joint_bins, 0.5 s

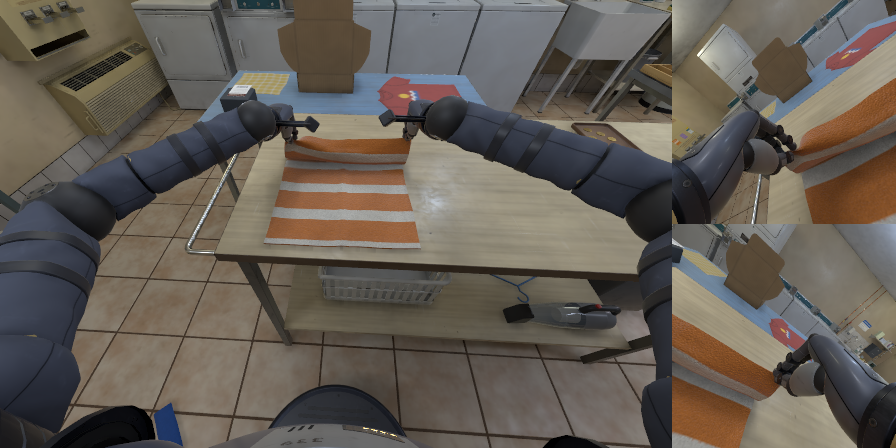R joints 88 35 -89 87 33 -57 69, 735 -153 980, 41 0 -91, 91 -1 41, 0, tips 17 44 124, 23 50 126, 7 48 126, -10 43 56, -22 42 51. L joints 77 34 -75 84 28 -58 60, 743 163 959, 40 0 -91, -91 0 -40, 0, tips 16 -40 125, 27 -52 125, 4 -51 124, -10 -43 56, -22 -42 51. Torso joints 627. Base. Head 3 50. Camera 128 4 1334, 64 3 -77, 5 -100 0

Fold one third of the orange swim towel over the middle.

111 138 128 151 78 127 160 1 128 128 128 128 128 128 128 128 128 128 128 128 128 128 128 110 136 129 147 84 135 156 0 128 128 128 128 128 128 128 128 128 128 128 128 128 128 128 128 128 128 128 128 128
